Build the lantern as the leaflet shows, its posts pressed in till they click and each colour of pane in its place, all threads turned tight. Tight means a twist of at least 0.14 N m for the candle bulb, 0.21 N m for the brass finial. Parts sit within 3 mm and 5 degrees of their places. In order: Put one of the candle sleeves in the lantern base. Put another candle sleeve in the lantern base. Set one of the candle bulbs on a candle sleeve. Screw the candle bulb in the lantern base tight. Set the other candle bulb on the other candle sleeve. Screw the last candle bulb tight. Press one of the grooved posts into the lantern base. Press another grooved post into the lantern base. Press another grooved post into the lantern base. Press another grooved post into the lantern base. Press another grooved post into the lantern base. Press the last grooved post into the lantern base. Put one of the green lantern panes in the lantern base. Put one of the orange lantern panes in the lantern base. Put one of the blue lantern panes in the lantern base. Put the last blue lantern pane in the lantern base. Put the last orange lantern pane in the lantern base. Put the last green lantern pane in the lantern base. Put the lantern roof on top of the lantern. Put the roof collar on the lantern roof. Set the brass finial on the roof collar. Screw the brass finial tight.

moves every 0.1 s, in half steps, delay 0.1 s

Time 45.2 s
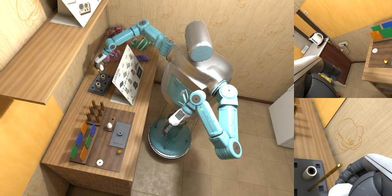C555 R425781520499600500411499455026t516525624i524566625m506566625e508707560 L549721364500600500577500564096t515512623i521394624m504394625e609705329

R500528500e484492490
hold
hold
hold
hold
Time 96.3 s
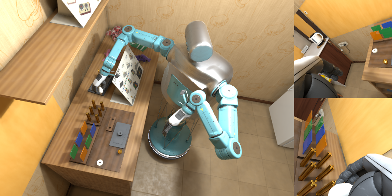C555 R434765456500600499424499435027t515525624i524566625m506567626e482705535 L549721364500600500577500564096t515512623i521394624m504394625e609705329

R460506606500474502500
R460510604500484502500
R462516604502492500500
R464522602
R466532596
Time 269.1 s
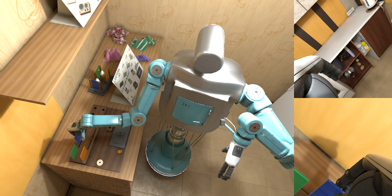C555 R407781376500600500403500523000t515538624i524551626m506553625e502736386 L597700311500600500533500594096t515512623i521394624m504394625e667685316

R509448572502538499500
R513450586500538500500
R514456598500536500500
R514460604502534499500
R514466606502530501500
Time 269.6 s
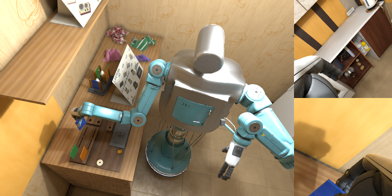C555 R410767397499600500416500554000t515538624i524551626m506553625e502735384 L597700311500600500533500594096t515512623i521394624m504394625e667685316

R514470606502528501500
R516472605502526499500
R515472608502526499500
R515474608502524499500
R515474608502524501500
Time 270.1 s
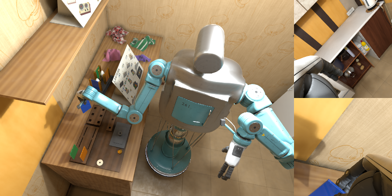C555 R414759425499600501432498573000t515538624i524551626m506553625e498736389 L597700311500600500533500594096t515512623i521394624m504394625e667685316

R516474605502526501500
R514472606502526501500
R514472606502526499500
R515474608502524499500
R517474607502524499500
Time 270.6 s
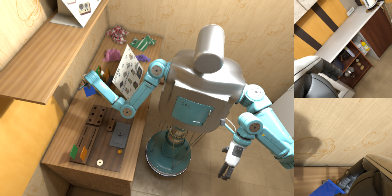C555 R417752453498600502450497587000t515538624i524551626m506553625e489736398 L597700311500600500533500594096t515512623i521394624m504394625e667685316

R516472605502526501500
R514472606502526501500
R514474606502524499500
R515474608504524499500e462482564
R515474608504526499500e465480568
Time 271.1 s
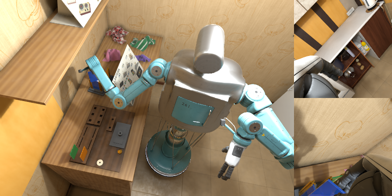C555 R421746478499600504468496595000t515538624i524551626m506553625e478732411 L597700311500600500533500594096t515512623i521394624m504394625e667685316

R515476608502526501500
R517480607502528501500
R517488607502532501500t502514496i497491497m500495498
R514498606502534499500
R512512596502536499500
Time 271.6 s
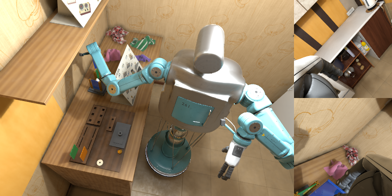C555 R425741509500600505496495600000t514538625i524551626m506553625e469725428 L597700311500600500533500594096t515512623i521394624m504394625e667685316

R512526584502538499500
R509546564502538501500
R507560548502532501500
R503562528500522500500
R502550514
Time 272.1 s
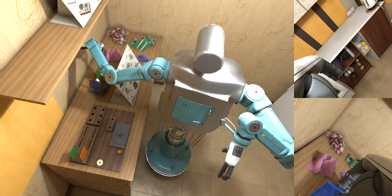C555 R428751527502600505527495596000t514538625i523550626m506553625e465717443 L597700311500600500533500594096t515512623i521394624m504394625e667685316

R501528504
hold
R502502499502500501500
hold
hold
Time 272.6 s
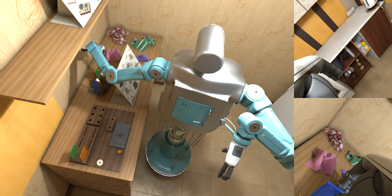C555 R428756528502600506529494595000t514538625i523550626m506553625e466717445 L597700311500600500533500594096t515512623i521394624m504394625e667685316

R498500501500508500500
R499500502500516500500
R499500504501518502500
R501504502499518502500t503514495i498493497m500494497
R501506502
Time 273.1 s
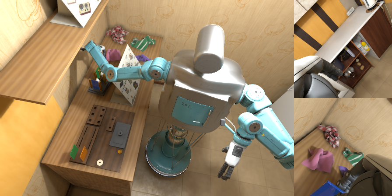C555 R428756529501600506539494592000t514538625i523550626m506553625e466716447 L597700311500600500533500594096t515512623i521394624m504394625e667685316

R500508500
R500510500
R500512500
R500510500
R500510500
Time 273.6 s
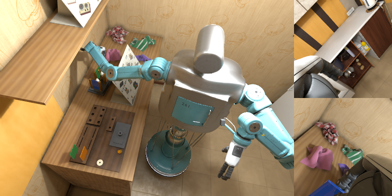C555 R428758529501600505542495591000t514538625i523551626m507553625e466715448 L597700311500600500533500594096t515512623i521394624m504394625e667685316

R500510500
R500510500
hold
hold
hold
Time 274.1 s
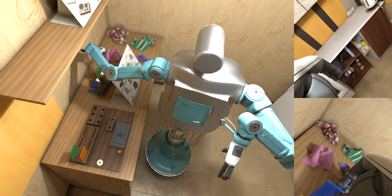C555 R428761529501600505542495591000t514538625i523551626m507553625e466715448 L597700311500600500533500594096t515512623i521394624m504394625e667685316

R502520499
R500538500
R500548500e516516512
R500546500500498500500e519518516
R500546500500496500500e522518519
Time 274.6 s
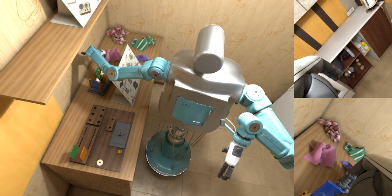C555 R428768529501600505542495591000t514538625i523551626m507553625e468717450 L597700311500600500533500594096t515512623i521394624m504394625e667685316

R500546500501494502500e519518518
R500546500500494500500e521516517
R500546500500494500500e520512519
R500546500500494500500e516506521
R500544500e514500521
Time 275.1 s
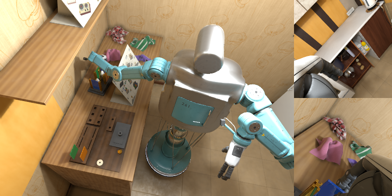C555 R428780528501600505537495593000t515538625i524551626m507553625e473721455 L597700311500600500533500594096t515512623i521394624m504394625e667686316

R500534500e507496517
R502522501e503496512
Re501496504
R500502500
hold
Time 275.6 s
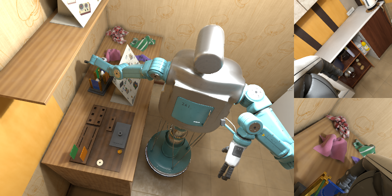C555 R428786529501600505536495593000t515538625i523551626m507553625e475720459 L597700311500600500533500594096t515512623i521394624m504394625e667685315

hold
R500502500
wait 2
Rt502507498i499496499m500497499
Rt500501500i500499500m500499500
R500502500500498500500t500499500i500501500m500501500
R500500500t500499500i500505501m500502500
R500484500t500498499i500504500m500503499
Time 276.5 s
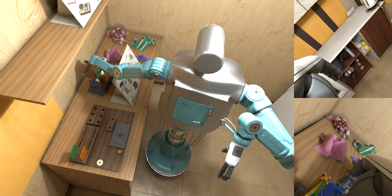C555 R428786529501600505536495593001t515536625i524552626m507553626e475720458 L597700311500600500533500594096t515512623i521394624m504394625e667685316

R499462498t500498500i500506501m500503500
R498434492500492500500t501492499i501513500m500508500
R499420482500480500500i501514499m500508501
R500430469499470498500t500496500i500509499m500506500
R498446461499462496500i500504499m500503500
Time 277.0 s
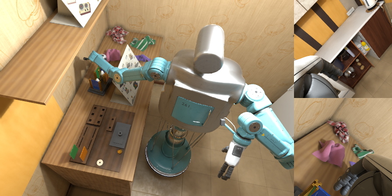C555 R428777528500600505531495595013t515531624i523558627m507560625e476726451 L597700311500600500533500594096t515512623i521394624m504394625e667685316

R498460453499460496500t500501500
R498468447499460498500
R497474436499460498500
R495478429498460499500
R494484419498460499500i500499500
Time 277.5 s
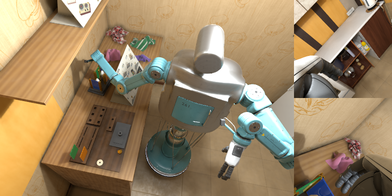C555 R427764514500600505495495600020t515529624i523565625m507564625e481736439 L597700311500600500533500594096t515512623i521394624m504394625e667685316

R495490412498460499500
R494494402497462497500
R494498396497462497500
R493502390498462499500
R494506388498462499500
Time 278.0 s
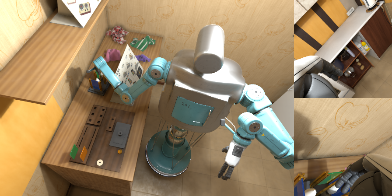C555 R426761490501600504460496592020t515529624i523564625m507564625e489743426 L597700311500600500533500594096t515512623i521394624m504394625e667685316

R494508388498462499500e542516457
R494508388498464499500e541514462
R494508388498464499500
R494508386498464499500
R492506386498464499500
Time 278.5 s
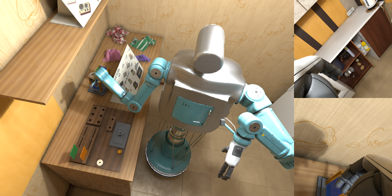C555 R425762461500600503432498573020t515529624i523564625m507564625e500747414 L597700311500600500533500594096t515512623i521394624m504394625e667685316

R492506386498462499500
R494506388498462499500
R494508388498464499500
R494508386498464499500
R494508386496464501500
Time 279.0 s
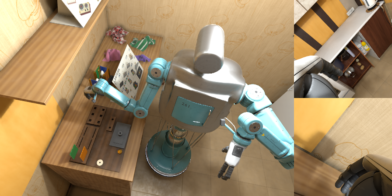C555 R423764431500600503412499547020t515529624i523564625m507564625e508747405 L597700311500600500533500594096t515512623i521394624m504394625e667685316

R494506388498468501500
R494506388498474501500
R494506386498480499500
R494508386498486499500e502488470
R492508386498492501500e496492485
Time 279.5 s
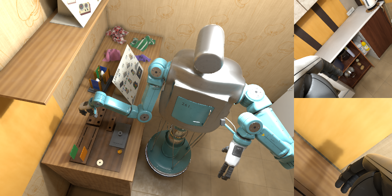C555 R422766401500600501402500522020t515529624i523564625m507564625e512745397 L597700311500600500533500594096t515512623i521394624m504394625e667685316

R492510388e494488479
R494512388e494480464
R494516388498500501500
R495524389
R494534394
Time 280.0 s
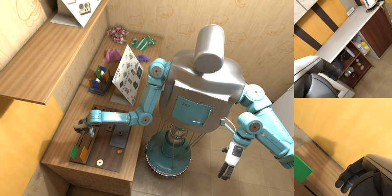C555 R420769372500600501402500519020t515529624i523564625m507564625e510741389 L597700311500600500533500594096t515512623i521394624m504394625e667685316

R495550406
R496564424
R499570457
R498566484
R498556501
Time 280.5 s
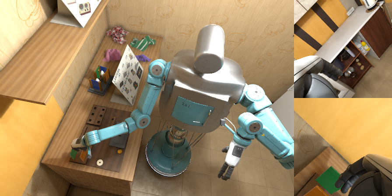C555 R419782350500600501402500519020t515529624i523564625m507564625e506735382 L597700311500600500533500594096t515512623i521394624m504394625e667685316

R499544502
R501526502
hold
hold
hold
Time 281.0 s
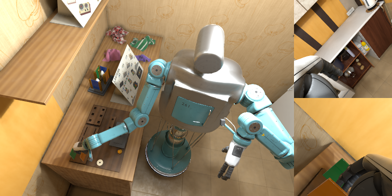C555 R418792350500600500402500519020t515529624i523564625m507564625e505736384 L597700311500600500533500594096t515512623i521394624m504394625e667685316

Rt500504500i500495500m500495500
hold
Rt500504500i500495500m500495500
Rt500504500i500495500m500495500
Rt500504500i500495500m500495500
R498500501t500504500i500495500m500494500
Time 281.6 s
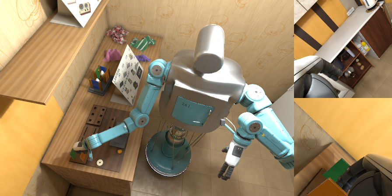C555 R419792350500600500402500519009t515534624i523558626m507558625e505736384 L597700311500600500533500594096t515512623i521394624m504394625e667685316

Rt500504500i500494500m500494500
Rt500504500
Rt500503499i500498499m499499499
Rt501509497i499497498m499497498
Rt501513495i498495497m499495496
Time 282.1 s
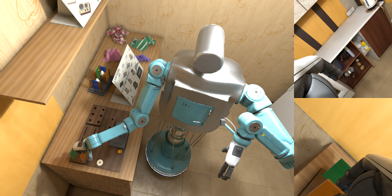C555 R418791350500600500402500519001t515536625i524552626m507552626e505736384 L597700311500600500533500594096t515512623i521394624m504394625e667685316

hold
Rt501513496i498493498m499493497
R500496500
R500482500i499493497
R500464500
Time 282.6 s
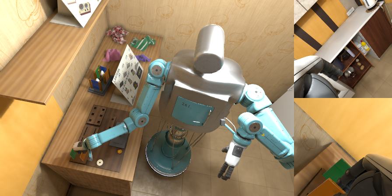C555 R418791350500600500402500519000t515538624i523553626m506552625e505736384 L597700311500600500533500594096t515512623i521394624m504394625e667685316

R501444502
R498430509
R492416525500502500500
R487410545
R482414563500502500500
